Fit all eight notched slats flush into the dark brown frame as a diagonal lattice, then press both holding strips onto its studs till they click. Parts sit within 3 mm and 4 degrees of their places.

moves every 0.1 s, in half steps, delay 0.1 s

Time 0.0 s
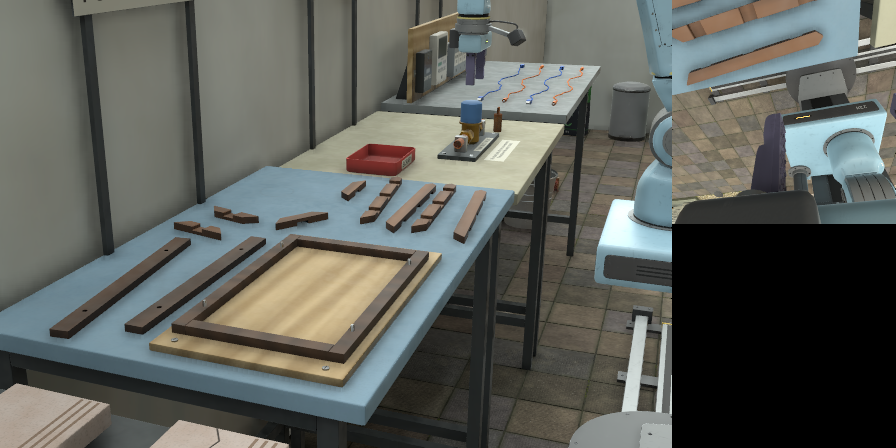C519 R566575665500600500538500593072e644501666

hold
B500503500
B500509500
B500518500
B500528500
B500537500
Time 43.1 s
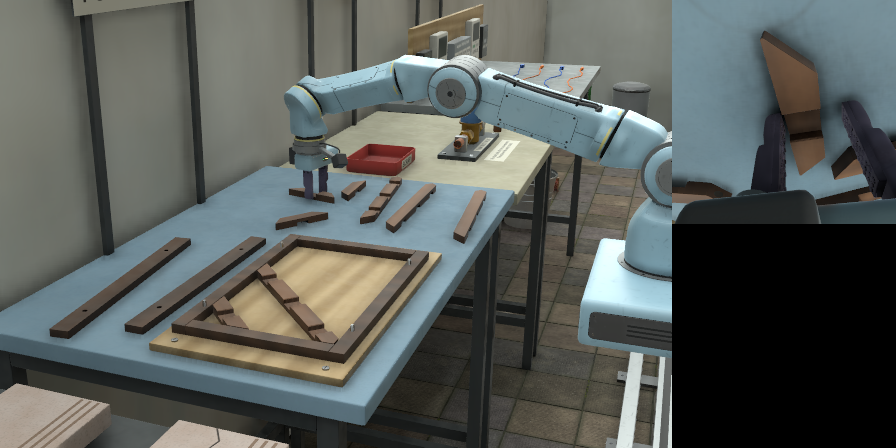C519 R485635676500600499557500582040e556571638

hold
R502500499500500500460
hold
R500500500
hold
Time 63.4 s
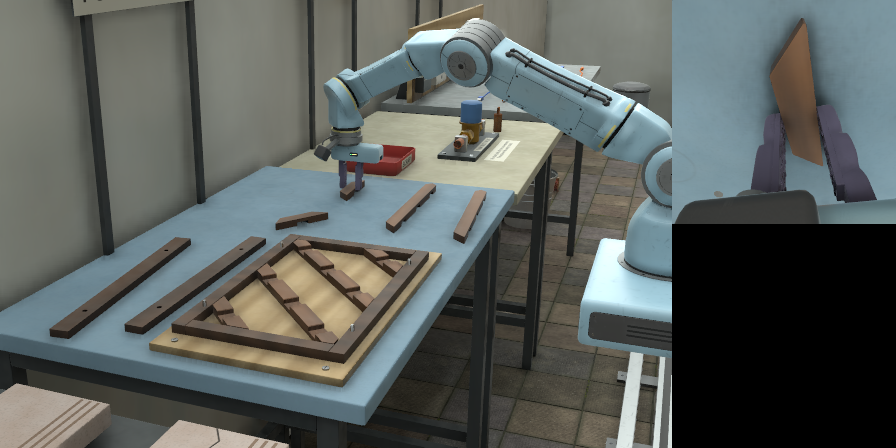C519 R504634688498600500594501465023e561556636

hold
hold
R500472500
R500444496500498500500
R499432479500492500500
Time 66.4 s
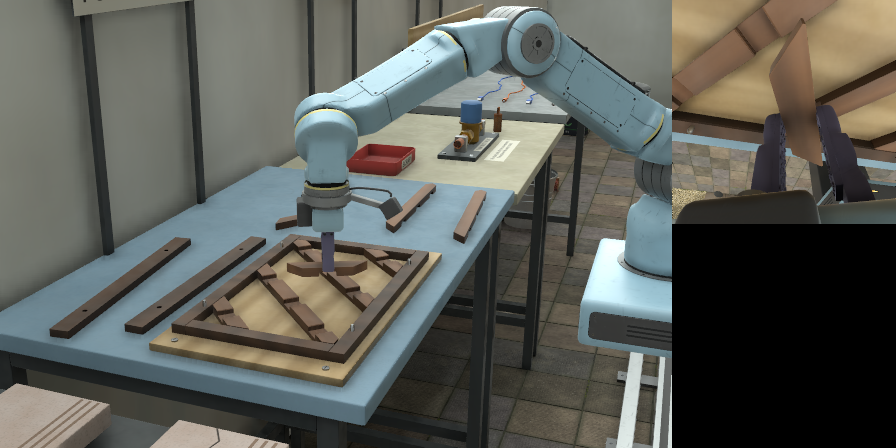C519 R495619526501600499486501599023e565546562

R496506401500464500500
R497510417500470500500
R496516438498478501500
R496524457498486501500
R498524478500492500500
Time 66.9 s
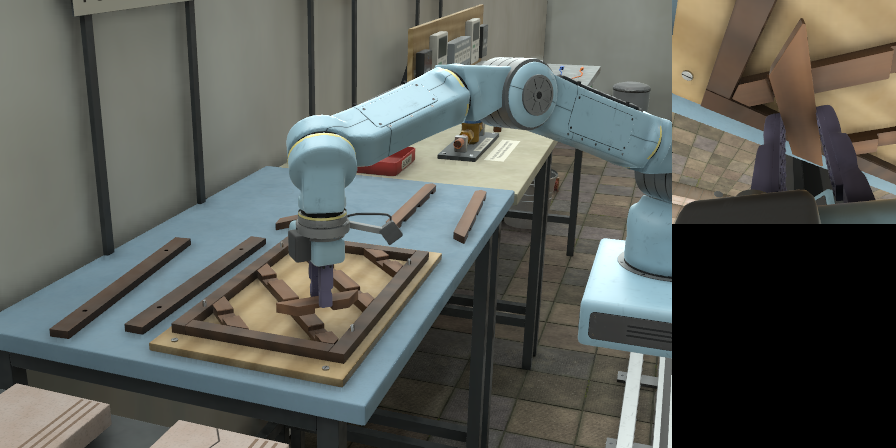C519 R494622506501600498462502592023e562561550

R500524493
R500514500
hold
R500500500
hold
hold
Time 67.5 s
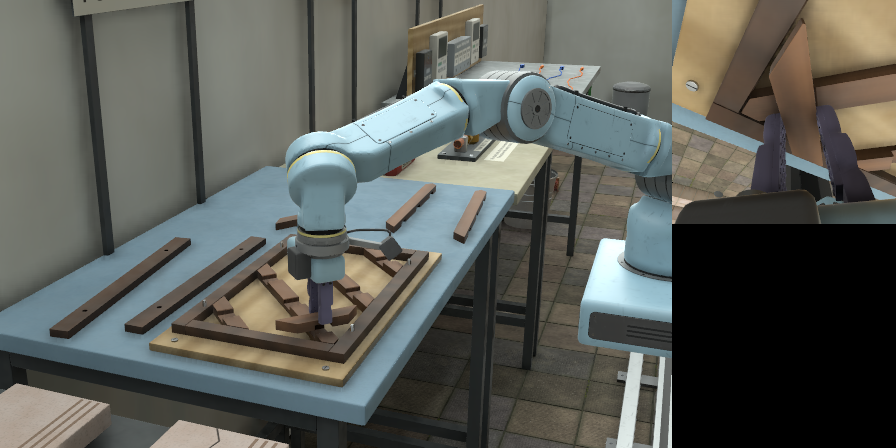C519 R494625504501600499460502592023e561563549

R499502503
R499506503
R500508500
R499510498501500502500
R500510500
R500510500
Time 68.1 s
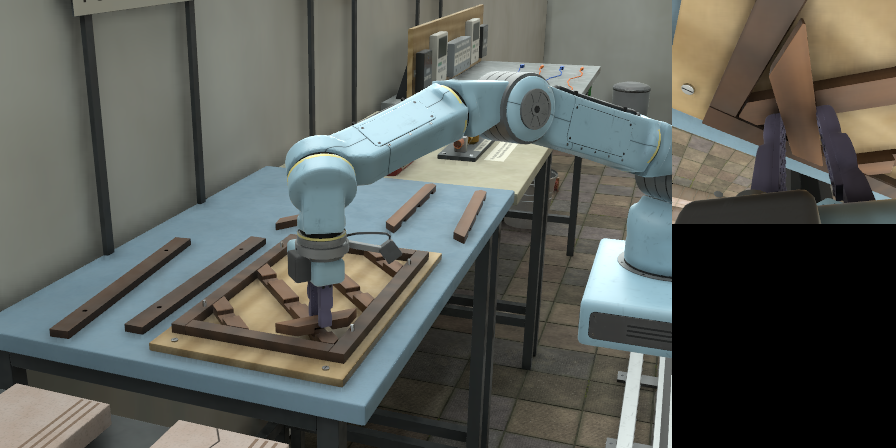C519 R494627504500600499460501592023e561564549

R500508500
R500510500
hold
hold
hold
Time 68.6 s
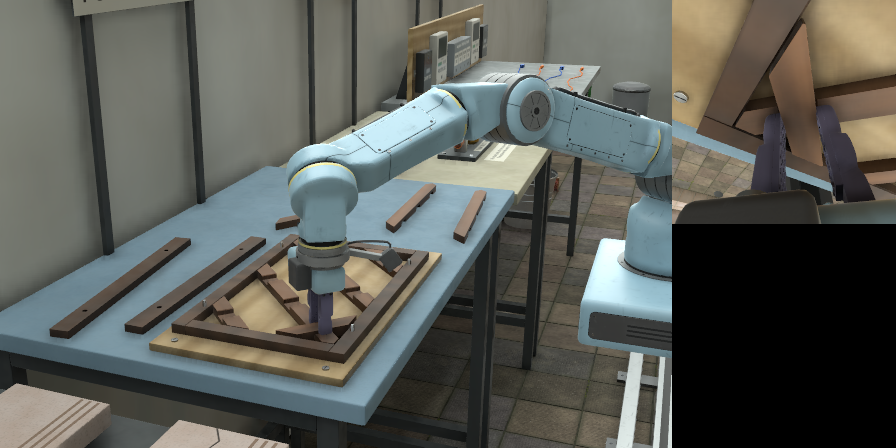C519 R494629505500600499460501592023e561564549

R500500500500500500510
R500500500500500500509
hold
hold
R502498499
R501494497
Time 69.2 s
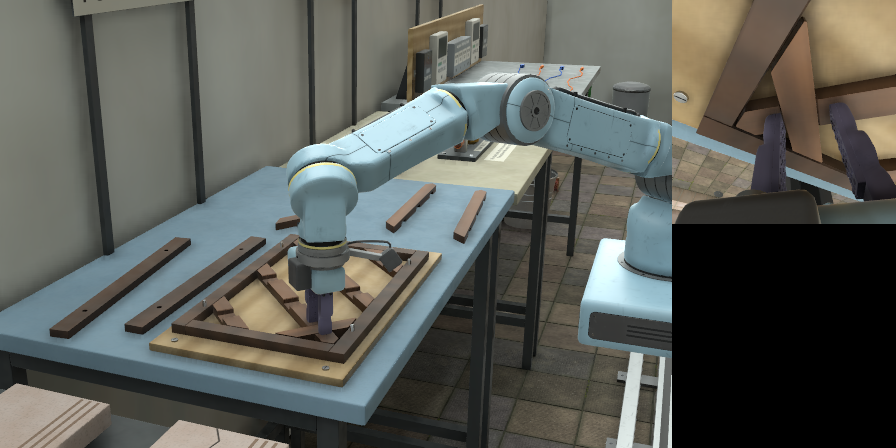C519 R494629505500600499460501592032e561564549

R498490501
R496490509
R494494516
R491500520
R492506517
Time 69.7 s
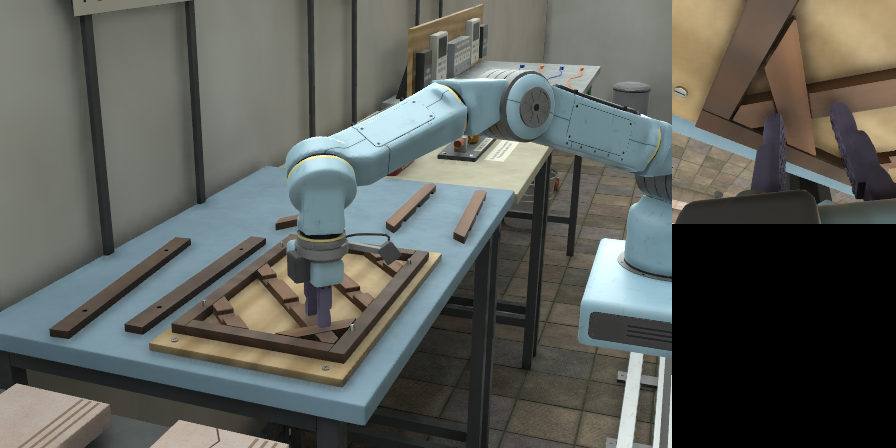C519 R493627507500600499461501592032e561563551

R496510509
R499510503
R500510500
hold
R500504500
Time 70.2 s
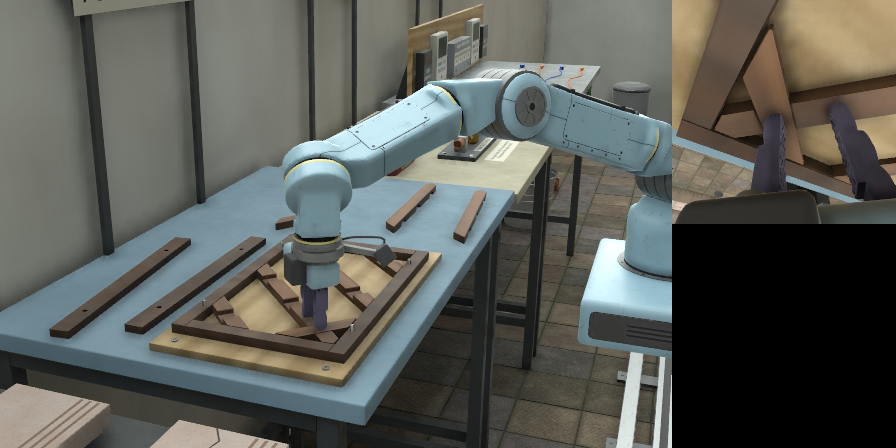C519 R492629509500600499460501592032e560563551

R500500500
R500490500
R500474500
R500456500
R499434498
R499412498
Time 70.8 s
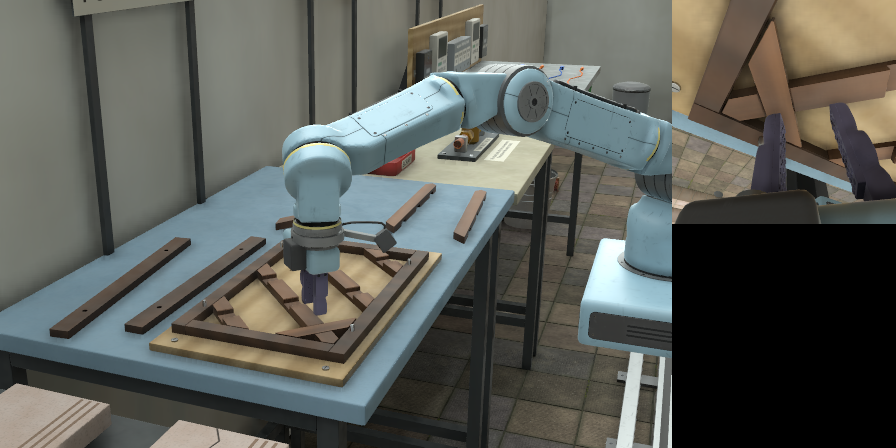C519 R492620509500600499460501592032e561561551

R502406499
R502412499
R500420500
R504434502
R510448505
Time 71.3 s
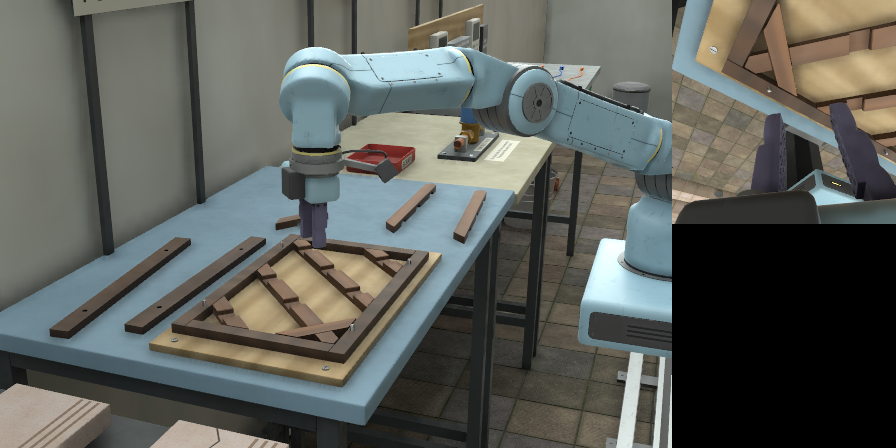C519 R493597509500600499461501592032e562561550

R509468504
hold
R498502501
hold
hold
hold
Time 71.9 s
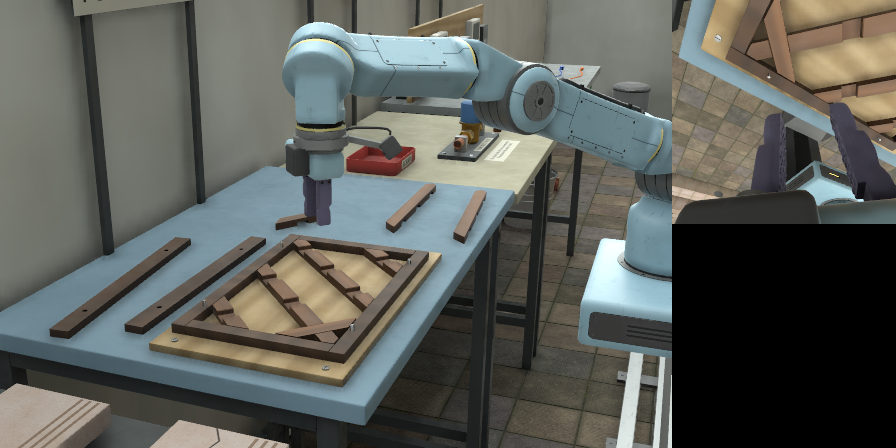C519 R494593509500600499460501592032e563560550

B500503500
B500511500
B500524500
B500536500
B500547500
B500554500
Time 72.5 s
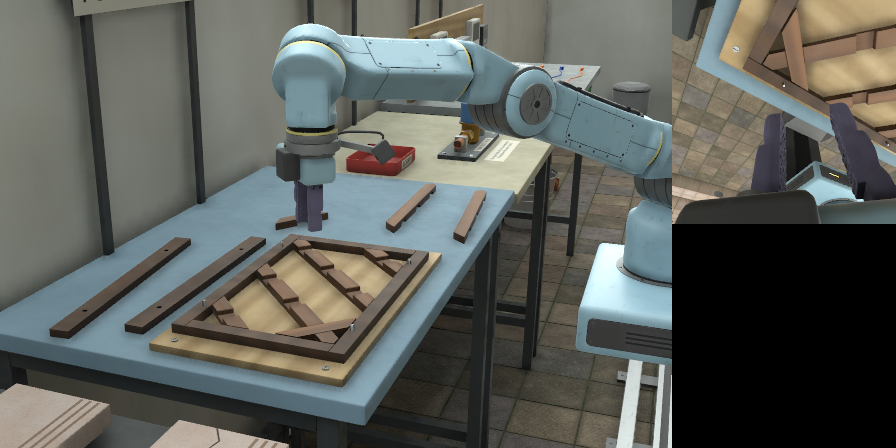C519 R489593498500600499460501592032e557560536

B500558499
B500559499
B500556500
B500550500
B500542500
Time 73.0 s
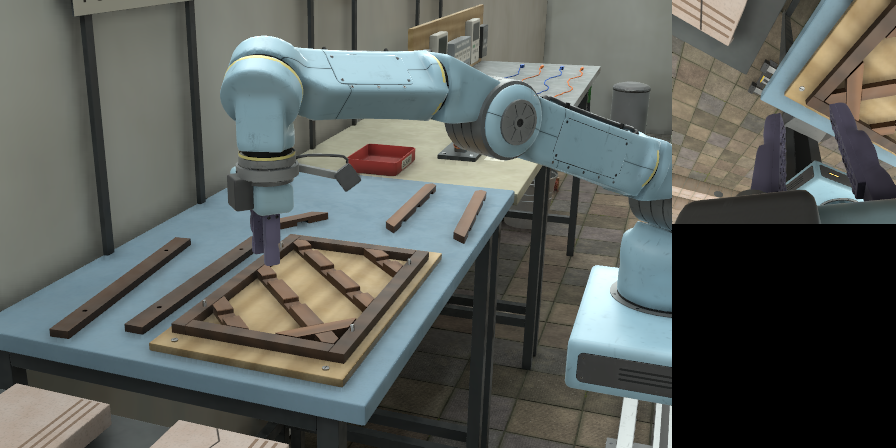C519 R477593469500600499461501592032e545560507

B500531500
B500518500
hold
hold
hold
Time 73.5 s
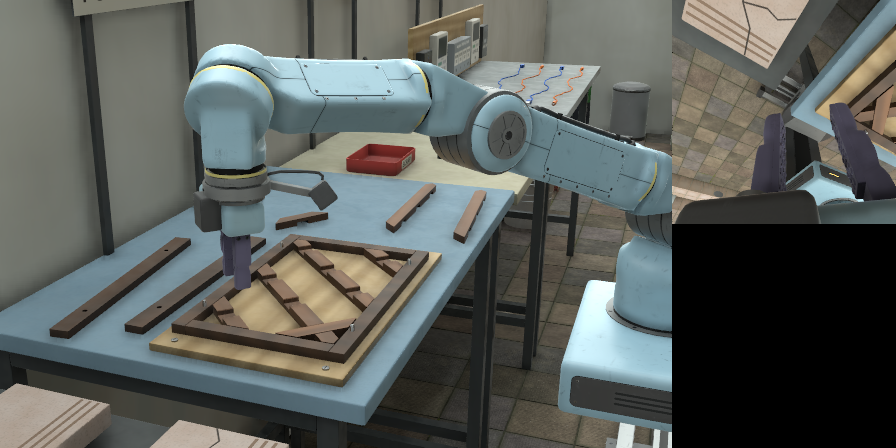C519 R473593458500600499461501592032e542560499

hold
hold
hold
R501502521500500500508
R501504542
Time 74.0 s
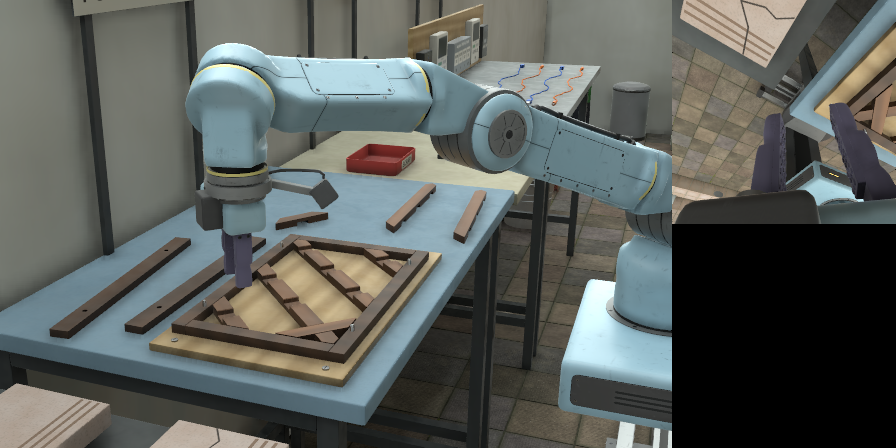C519 R473593460500600499460501592035e542557501

R504500559500498500500
R505506575
R505506594500498500500
R506506613500496500500
R507508619500496500500
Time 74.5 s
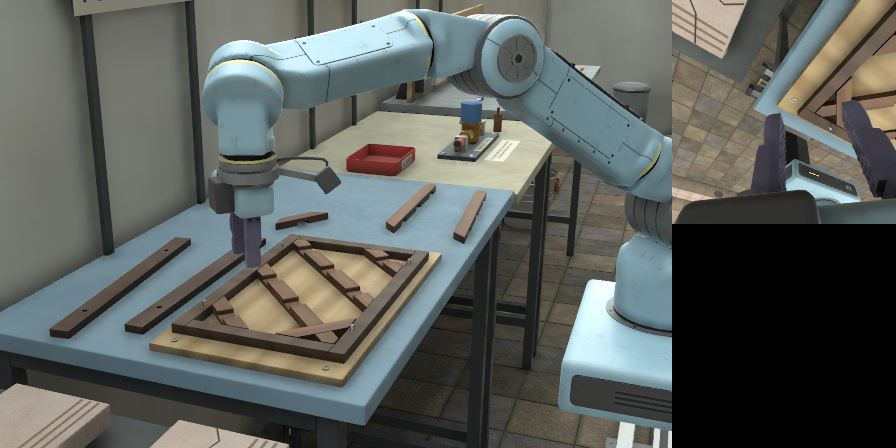C519 R474595483500600499458501591040e548537517

R508510623500496500500
R506510624
R508510623500496500500
R508510623500496500500
R508510623502496499500
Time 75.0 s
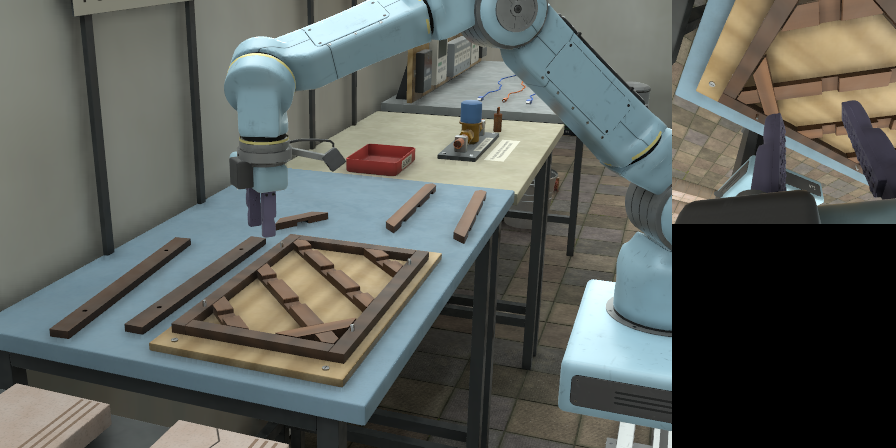C519 R476598517500600499455501589040e553527536

R506512624
R508512623500496500500
R508512623
R507514622500496500500
R506516624
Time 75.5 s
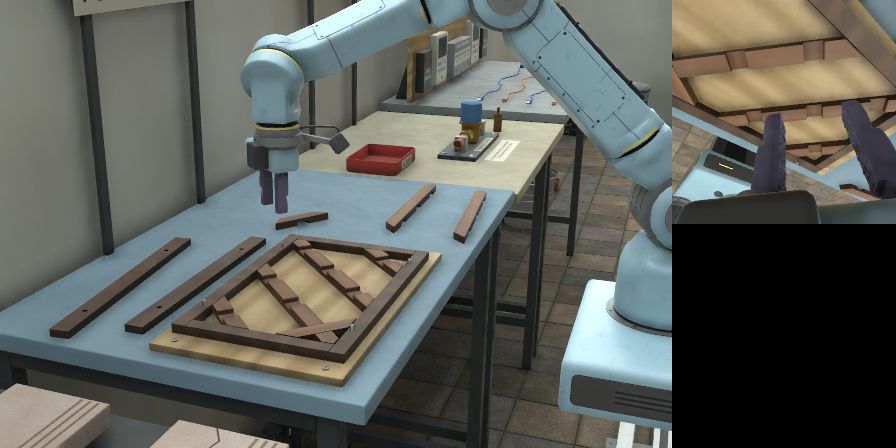C519 R478601551500600499452501588040e555524552

R506516624500498500500
R508516623500496500500
R508518621
R507518622503496501500
R508522623
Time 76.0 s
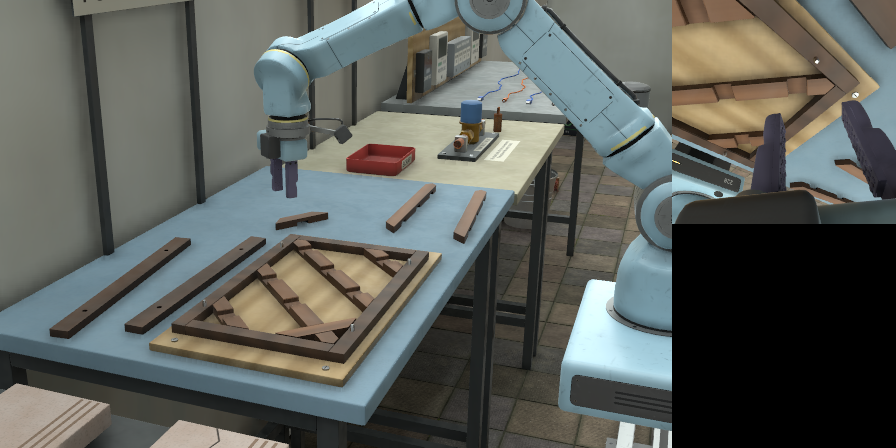C519 R480606585500600500449500586040e555528569

R508522623500496500500
R508526621
R507530622500496500500
R506534613
R506536606500498500500
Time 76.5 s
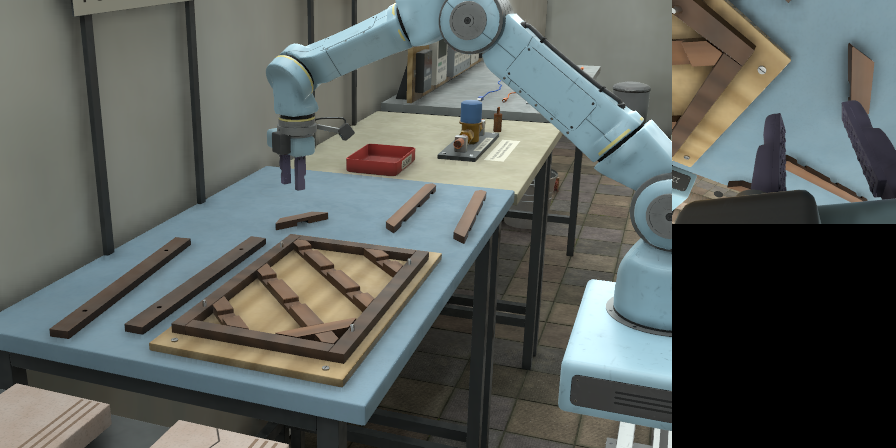C519 R482614619500600499446501584040e552539586

R506538584500498500500
R505540563501498502500
R502534537
R500528519
R499516506
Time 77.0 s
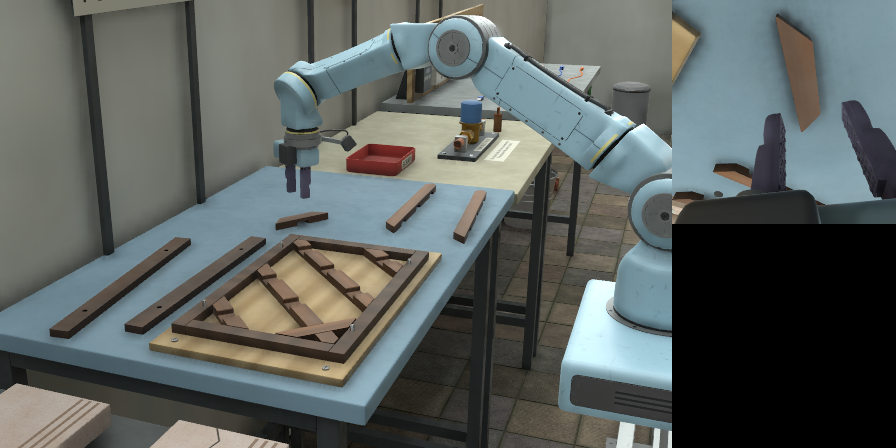C519 R483623634500600499445500584040e551549595

hold
hold
R500520500
R498538501
R498540501
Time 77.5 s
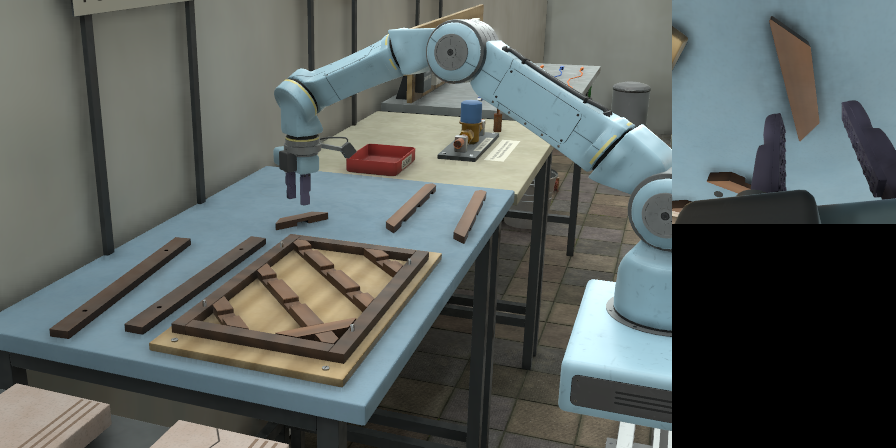C519 R483628634500600500445500584040e550551596

R500530500502498499500
R502522499
R500514500500500500500
R500506500
hold
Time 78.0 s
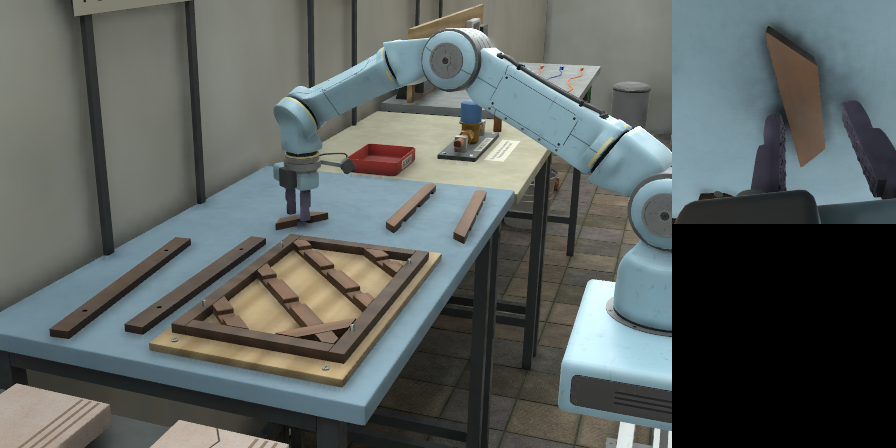C519 R483633634500600500445500583040e549553597

hold
R500498500500500500460
hold
hold
hold
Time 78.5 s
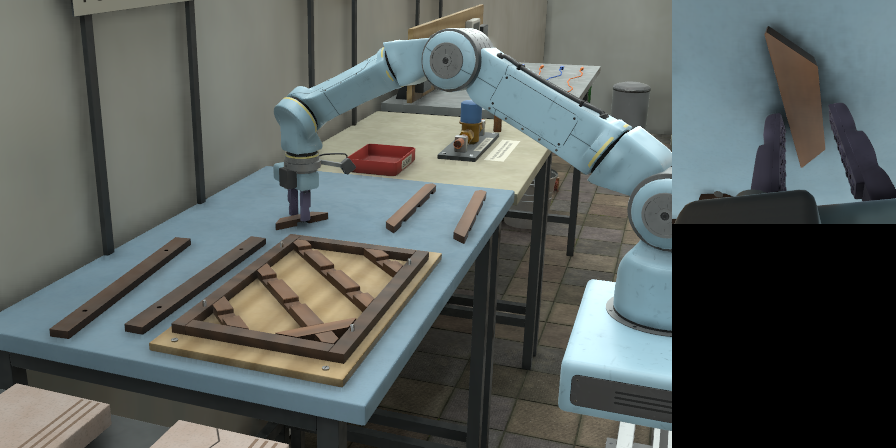C519 R483633634500600500445500583024e549553597

hold
hold
hold
hold
R500476500
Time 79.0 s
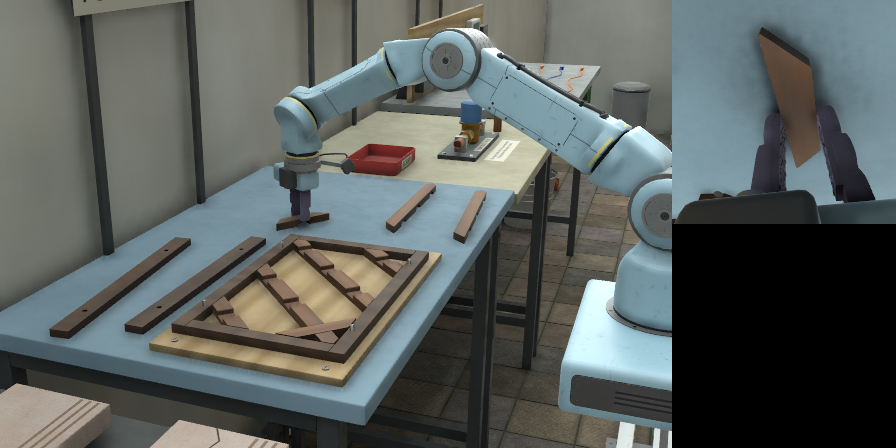C519 R483633634500600500445500583023e549553597

R499450498
R500436486500502500500
R503440465500504500500
R506454432500506500500
R508472405500508500500
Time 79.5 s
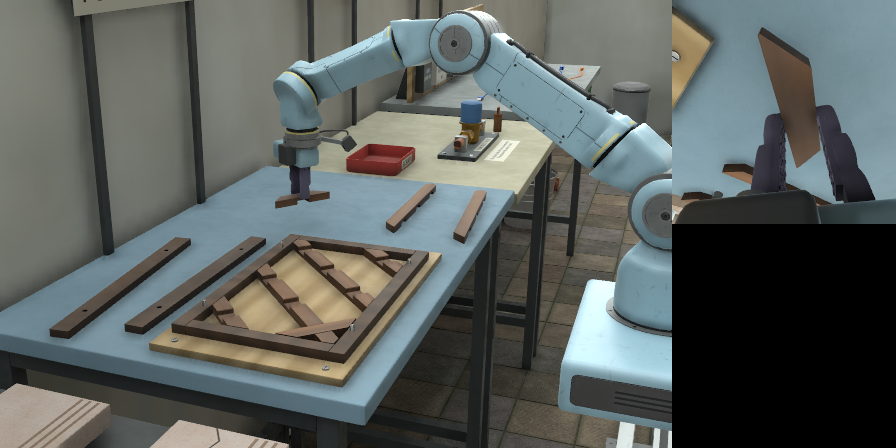C519 R484619626500600500447500585023e552543590

R509490388500510500500
R510500386502512499500
R510504389499512498500
R510506396499510498500
R508508412500508500500
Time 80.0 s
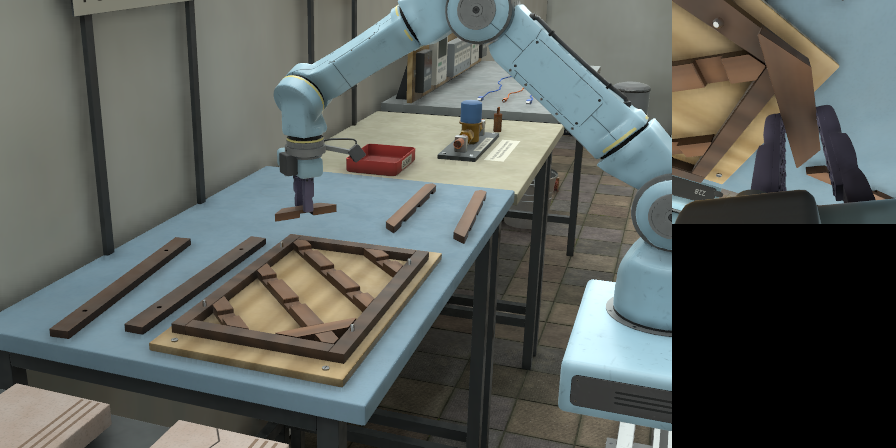C519 R486619596500600500456500590023e555530574

R506510427500506500500
R504518447500506500500
R504524462
R501524480
R501522494
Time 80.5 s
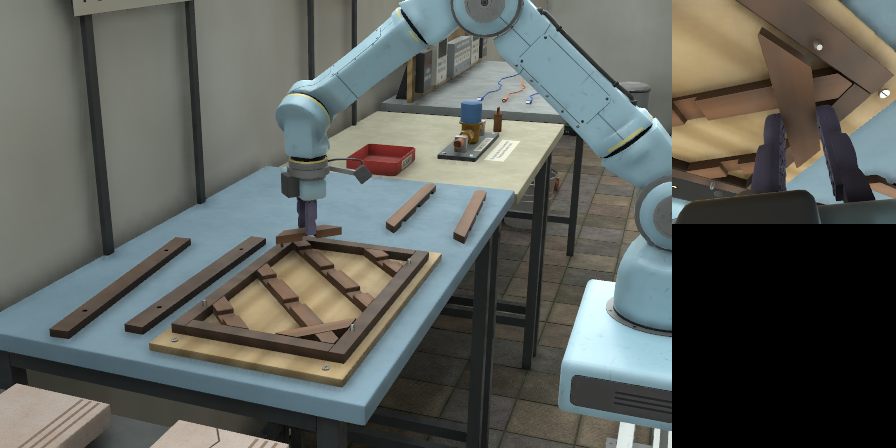C519 R487624582500600501460500592023e554529568

R500514500
hold
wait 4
R499500503
hold
R501500502
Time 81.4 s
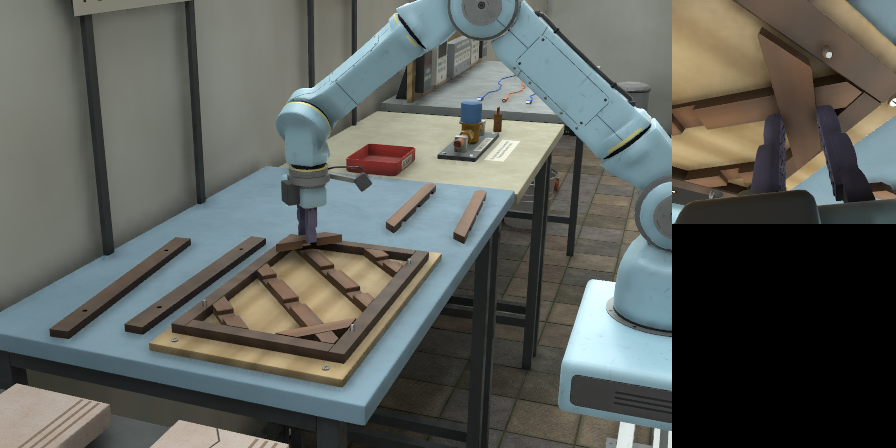C519 R487625582500600500460500592023e553529568

hold
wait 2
R499502498
R499506498500502500500
R499510498
R502510499
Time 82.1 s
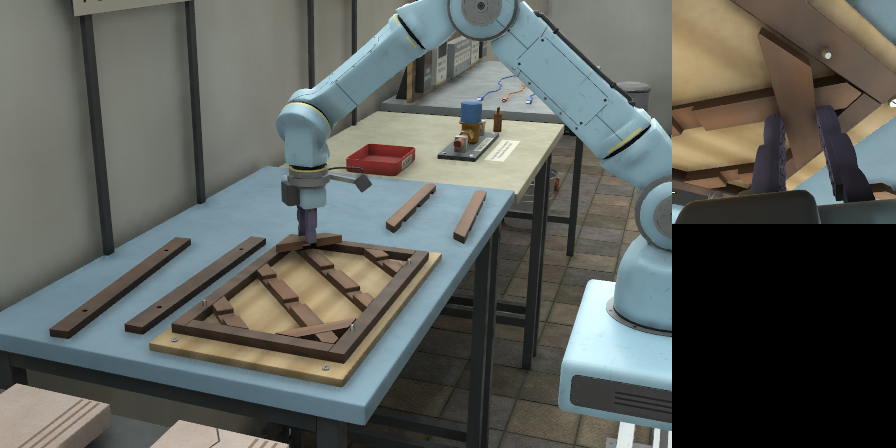C519 R487626582500600500461500592023e553530568

R502510499
R500510500
R500510500
R500510500
hold
